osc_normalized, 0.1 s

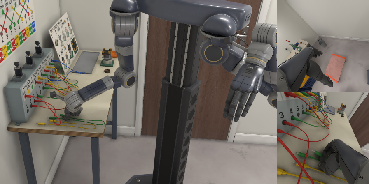R 254 -435 -3, 17 -32 -93, -89 -46 0, 0, tips 18 36 106, 19 53 107, 6 44 64, -10 41 57, -22 40 52. L 266 367 405, 0 0 -100, -100 0 0, 96, tips 15 12 123, 21 -106 124, 4 -106 125, -13 -107 122, -28 -104 102. Base. Camera 1074 551 885, -72 -48 -50, -58 81 5

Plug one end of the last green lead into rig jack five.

[-0.041, 0.013, 0.076, -0.008, 0.002, 0.005, 1.00, 0.000, 0.000, 0.000, 0.000, 0.000, 0.000, 0.000, 0.000, 0.000, 0.001, 0.003, -0.006, 0.000, 0.000, 0.000, -0.003, 0.000, 0.001, 0.000, 0.000, 0.000, -1.00, 0.000, 0.000, 0.000, 0.000, 0.000, 0.000, 0.000, 0.000, 0.000, 0.000, 0.000, 0.000, 0.000, 0.000, 0.000, 0.000, 0.000, 0.000]
